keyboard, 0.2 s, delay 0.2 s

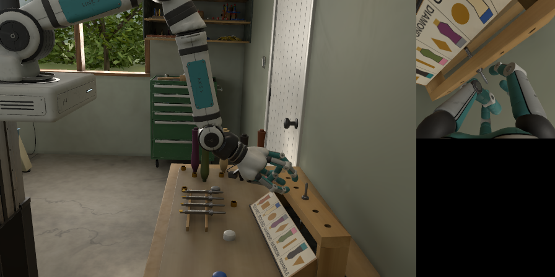R 228 394 950, 85 53 4, 53 -85 -2, 54, tips 0 28 100, 23 -7 147, 23 31 146, -23 31 146, -23 -7 147. Base. Camera 1418, 1 27 96, 100 -3 0

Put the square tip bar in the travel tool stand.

> a35 f13 w12 j11
